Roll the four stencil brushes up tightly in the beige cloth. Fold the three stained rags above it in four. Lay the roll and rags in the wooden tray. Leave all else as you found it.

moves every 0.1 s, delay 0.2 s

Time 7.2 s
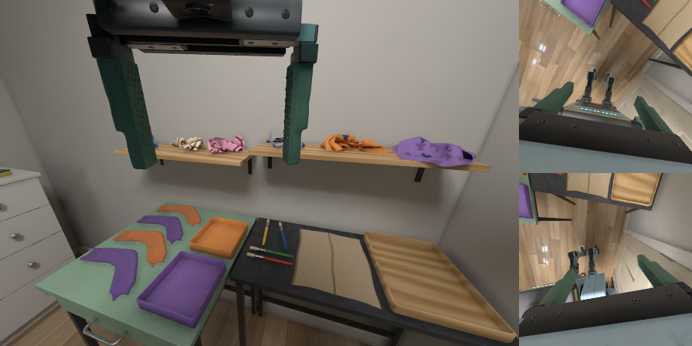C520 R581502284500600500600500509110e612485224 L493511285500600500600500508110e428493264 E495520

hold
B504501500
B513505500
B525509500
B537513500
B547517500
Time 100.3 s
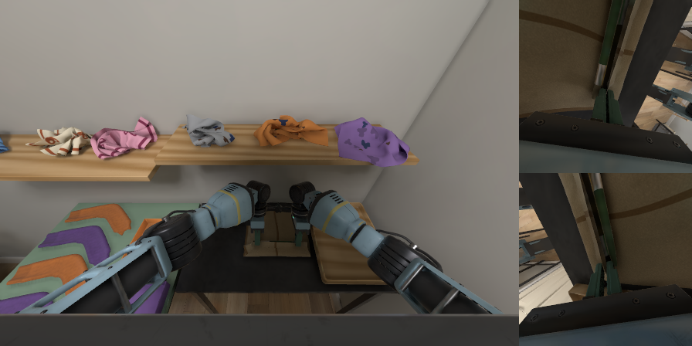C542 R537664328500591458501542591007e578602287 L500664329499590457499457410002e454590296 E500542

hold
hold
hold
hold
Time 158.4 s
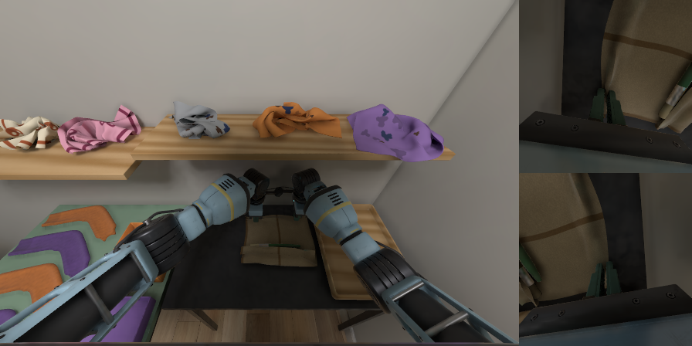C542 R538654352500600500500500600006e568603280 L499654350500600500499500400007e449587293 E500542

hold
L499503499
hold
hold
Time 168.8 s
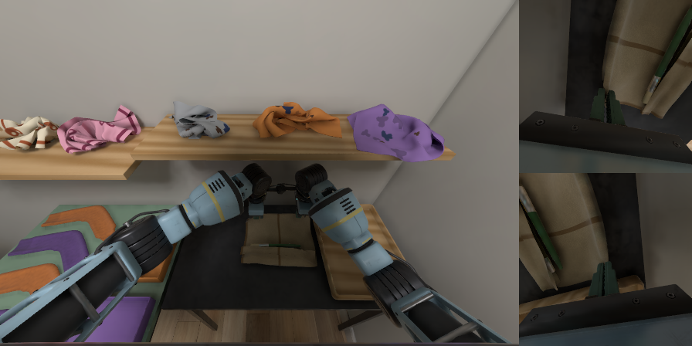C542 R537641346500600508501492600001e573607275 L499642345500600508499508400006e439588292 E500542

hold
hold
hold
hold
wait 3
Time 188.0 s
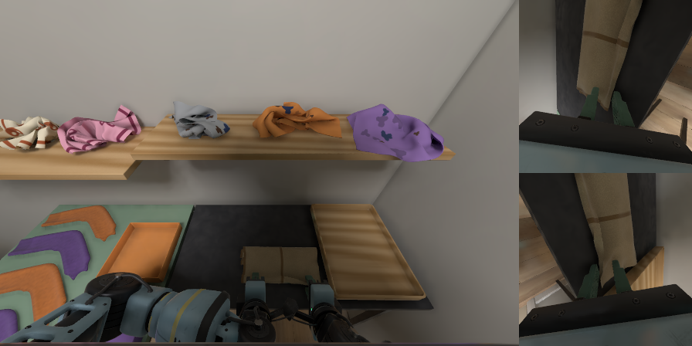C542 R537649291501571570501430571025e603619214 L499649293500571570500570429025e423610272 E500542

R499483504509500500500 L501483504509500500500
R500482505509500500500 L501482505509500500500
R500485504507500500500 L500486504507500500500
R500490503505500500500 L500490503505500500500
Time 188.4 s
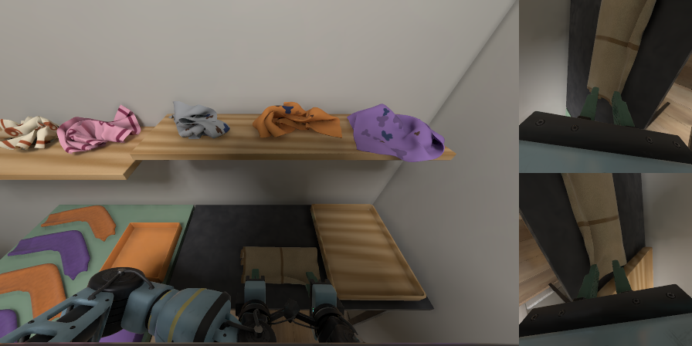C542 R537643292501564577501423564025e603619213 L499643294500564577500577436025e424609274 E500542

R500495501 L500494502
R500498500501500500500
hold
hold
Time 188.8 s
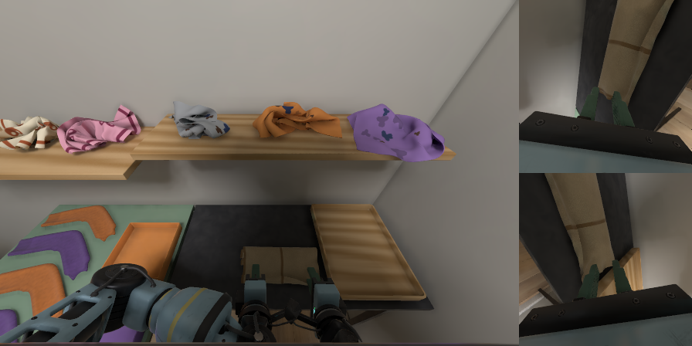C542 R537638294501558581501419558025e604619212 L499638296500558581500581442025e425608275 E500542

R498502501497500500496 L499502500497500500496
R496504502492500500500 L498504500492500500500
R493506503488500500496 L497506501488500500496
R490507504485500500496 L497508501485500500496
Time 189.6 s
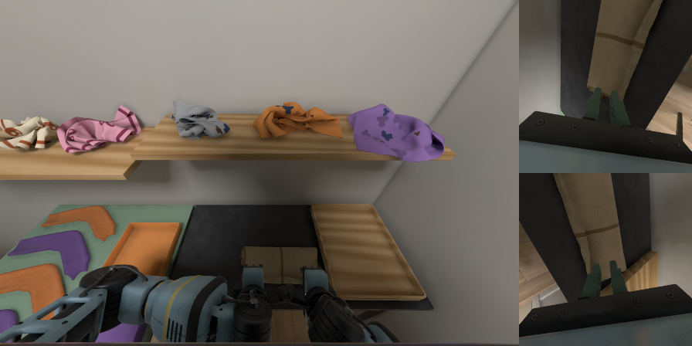C542 R532642295501577564501436577013e596623220 L497642296500577563500563423013e422607275 E500542

R492507502482500500500 L497508500483500500500
R494508502483500500500 L498508500483500500500
R496508502483501500500 L498508501483500500500
R498508501483501500500 L499507501483500500500
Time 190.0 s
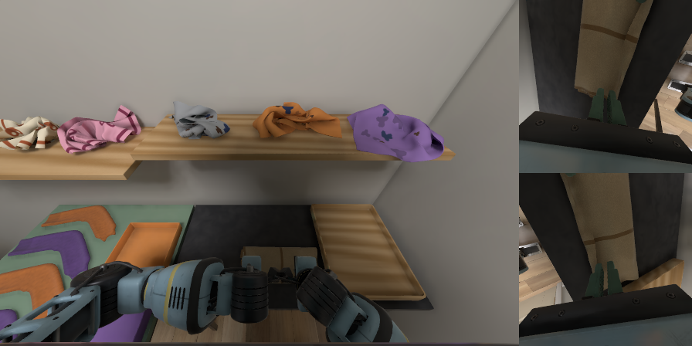C542 R529645296501591542501458591008e586626229 L496645296500591542499542409008e419606276 E500542

R499507501483500501500 L500508501483499500500
R500507501483500501503e490498519 L501508501483499500503
R499507501483500500503e508490533 L500507501483500500503
R500507501484500500497e518484539 L500506501484500499497
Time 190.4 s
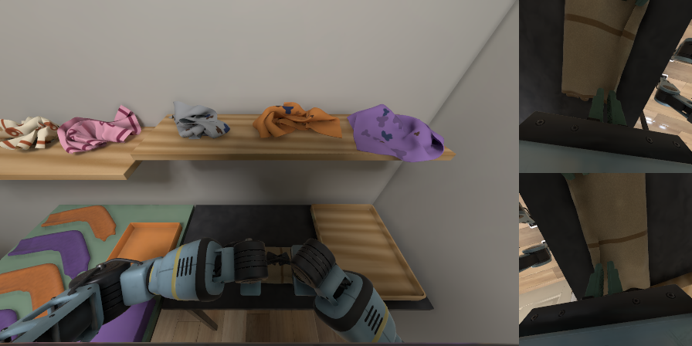C542 R528649297500598517501483598008e579626236 L496649297499599517500517401008e420606276 E500542

R502505501486500500500e515485531 L500505501487500499500
R501504500490500500500e508490519 L500504500490500500500
R500501500495501500500e504495510
hold
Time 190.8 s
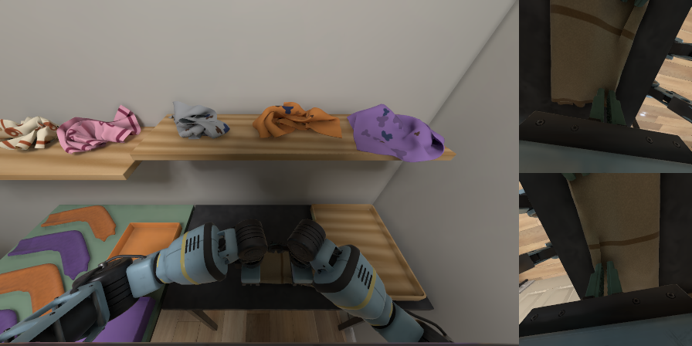C542 R528652297501600494501506600007e583620252 L496652297500600493499493400007e423605277 E500542

R500500500 L500500500500500500500
hold
hold
hold
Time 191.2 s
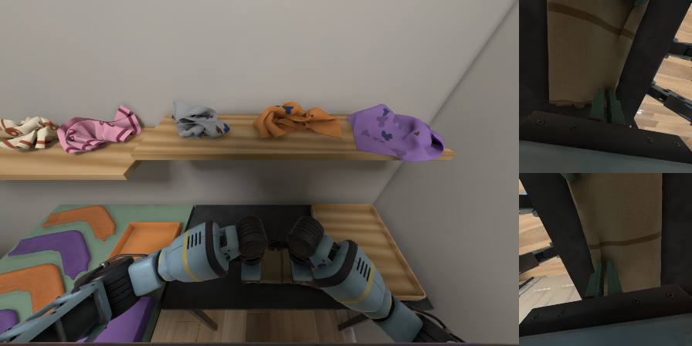C542 R528652297500600493502507600007e584620253 L496652297500600492499492400007e423605278 E500542

hold
hold
hold
hold
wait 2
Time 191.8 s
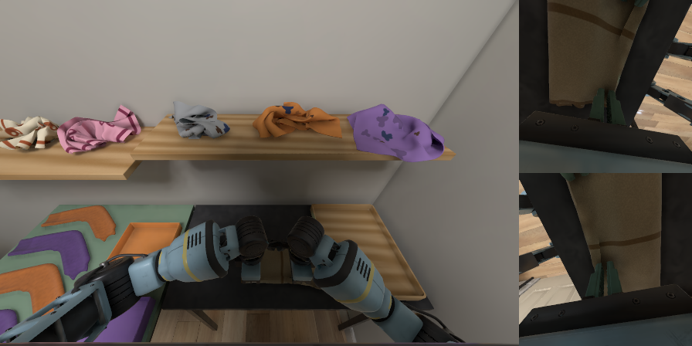C542 R528652297500600493502507600007e584620253 L496652297500600492499492400007e423605277 E500542

hold
hold
hold
hold
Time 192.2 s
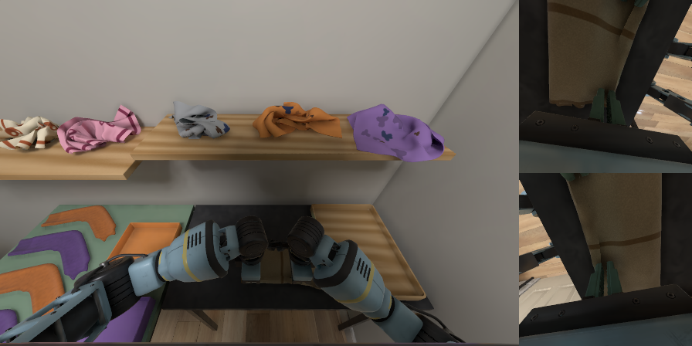C542 R528652297500600493502507600007e584620253 L496652297500600492499492400007e423605277 E500542

hold
hold
hold
hold
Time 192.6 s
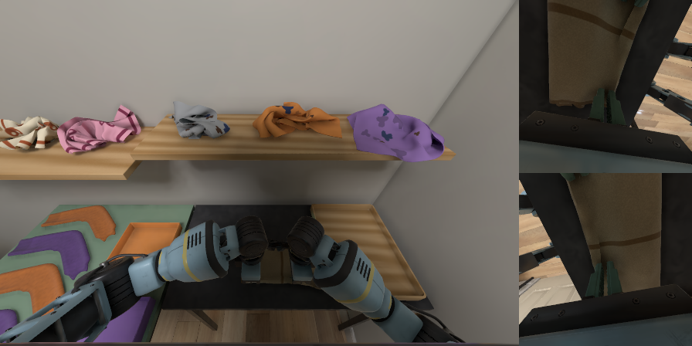C542 R528652297500600493502507600007e584620253 L496652297500600492499492400007e423605277 E500542

hold
hold
hold
hold
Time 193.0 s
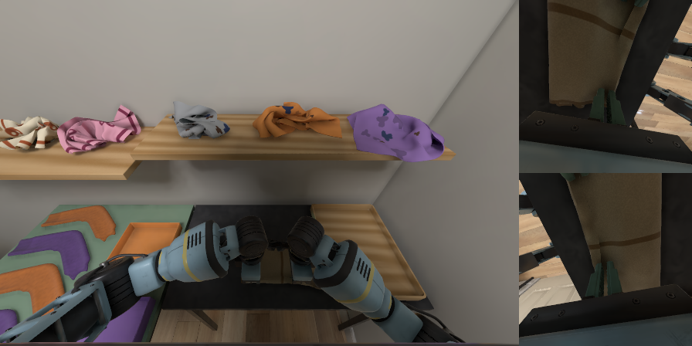C542 R528652297500600493502507600007e584620253 L496652297500600492499492400007e423605277 E500542

hold
hold
hold
hold
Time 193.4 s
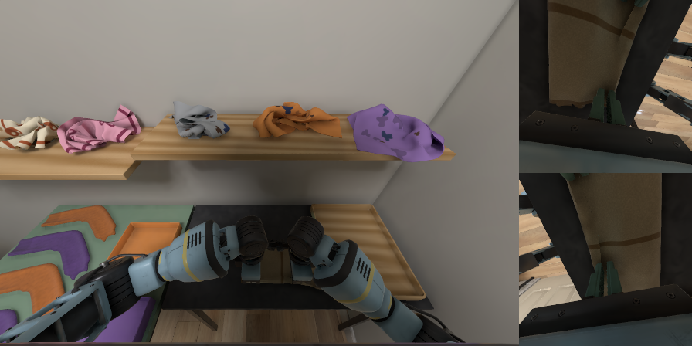C542 R528652297500600493502507600007e584620253 L496652297500600492499492400007e423605277 E500542

hold
hold
hold
hold
hold
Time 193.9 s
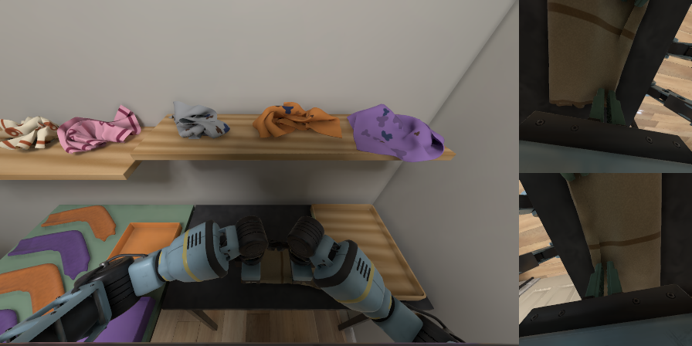C542 R528652297500600493502507600007e584620253 L496652297500600492499492400007e423605277 E500542

hold
hold
hold
hold
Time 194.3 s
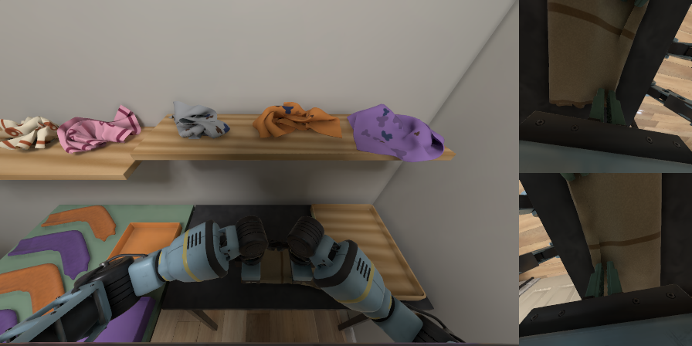C542 R528652297500600493502507600007e584620253 L496652297500600492499492400007e423605277 E500542

hold
hold
hold
hold
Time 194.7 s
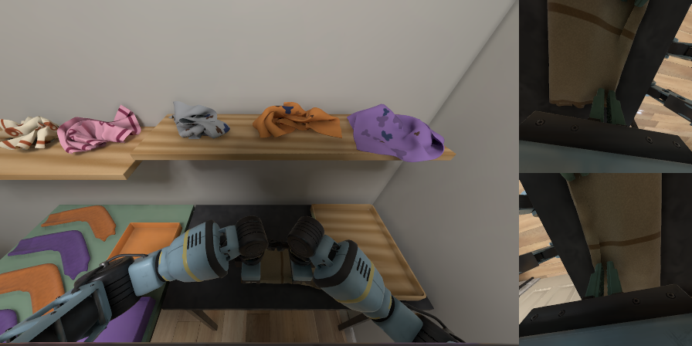C542 R528652297500600493502507600007e584620253 L496652297500600492499492400007e423605277 E500542

hold
hold
hold
hold
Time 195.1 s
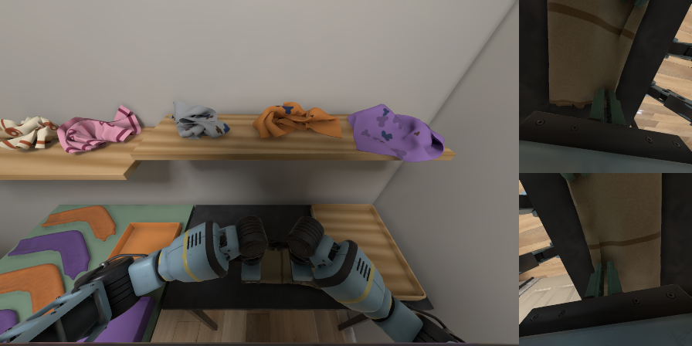C542 R528652297500600493502507600007e584620253 L496652297500600492499492400007e423605277 E500542

hold
hold
hold
hold
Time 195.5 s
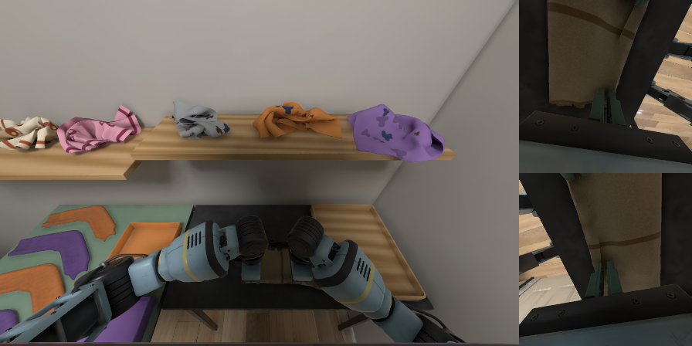C542 R528652297500600493502507600007e584620253 L496652297500600492499492400007e423605277 E500542

hold
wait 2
R500502500 L500503501
R500505500e506497502 L500505501
R500506500e508496504 L500506501
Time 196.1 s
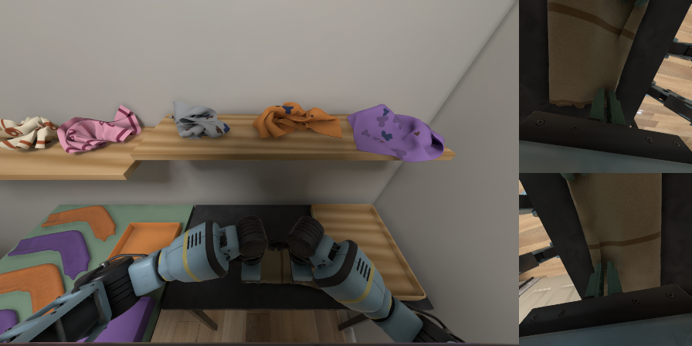C542 R528652297500600493502507600007e584620253 L496652298500600492499492400007e423605277 E500542

R501505501e507496504 L500505501
R501504499 L500504501
R500501500500500500497 L500501501500500500497
hold
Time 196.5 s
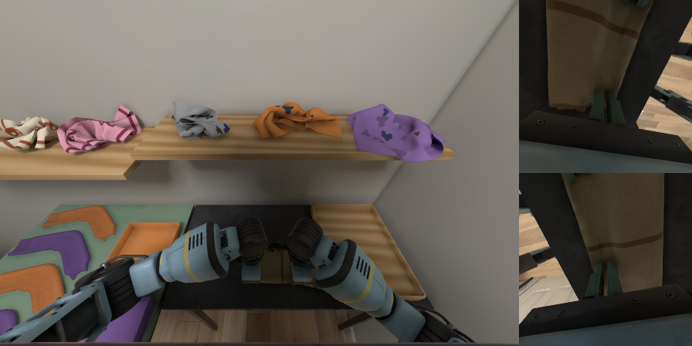C542 R528654297500600493501507600007e586618254 L496654298500600492499492400007e423606277 E500542

R500501500500500500508
L500501500500500500508
hold
hold
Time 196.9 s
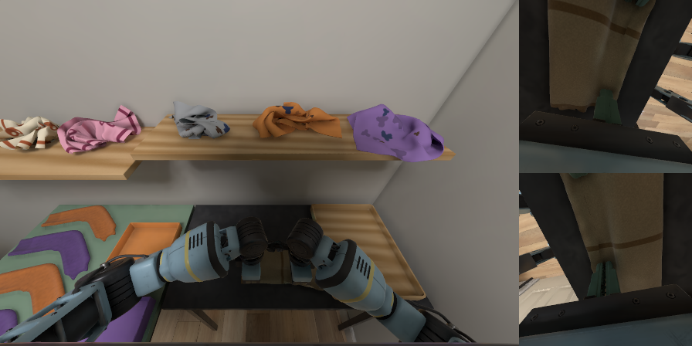C542 R528654297500600493501507600006e586618254 L496654298500600492499492400000e423606277 E500542

hold
hold
hold
hold
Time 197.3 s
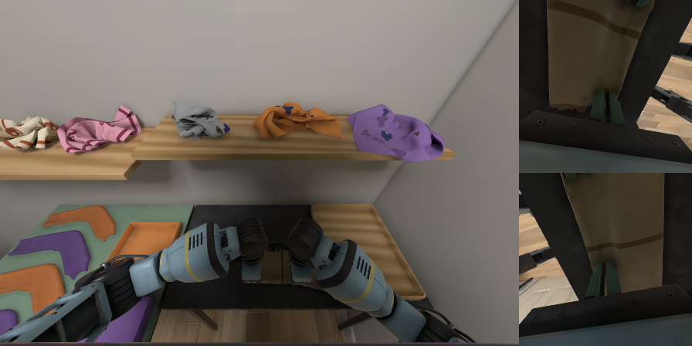C542 R528654297500600493502507600006e586618254 L496654298500600492499492400006e423606277 E500542

hold
hold
hold
R500502500 L499502500
hold
hold
R500501500
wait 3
R500501499500500500514 L500501499500500500514
R499501497501499501500 L500502497502500500500
R499502495502499501500 L499502495503500501500
R500502496
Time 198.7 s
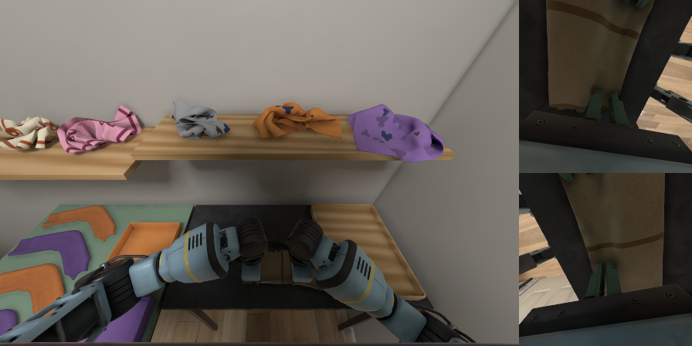C542 R528654297500600493501507600012e586618254 L496654298500600493499493400020e423606277 E500542

hold
hold
hold
hold
hold
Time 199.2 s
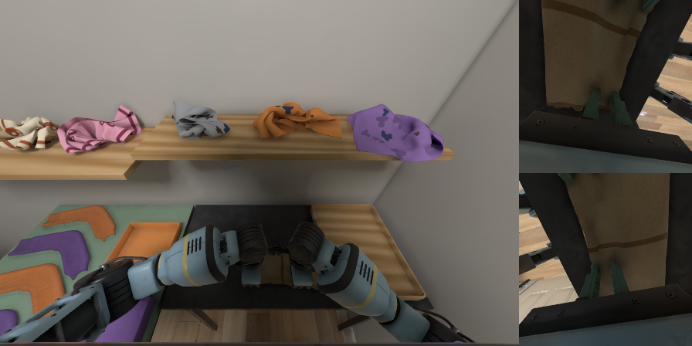C542 R528654296499600495501505600020e587619253 L496654297499600496499496400020e422606277 E500542

R500501499500500500515 L500501499500500500515
R500501496501500500500 L500502496
R501502493502500499500 L499502493501500500500
R501502495 L499502494
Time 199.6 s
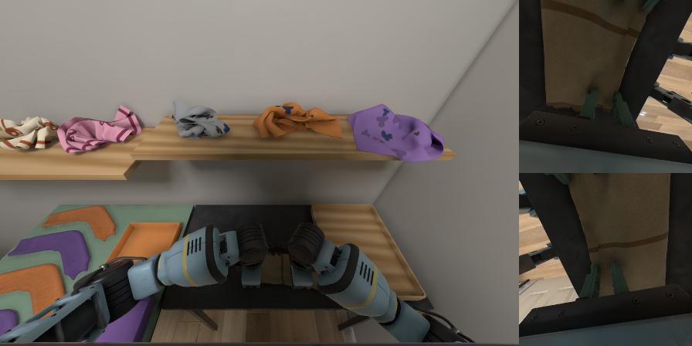C542 R527654295499600496501504600026e587619252 L496654296500600496499496400034e422606276 E500542

hold
L500501499500500500500
hold
hold
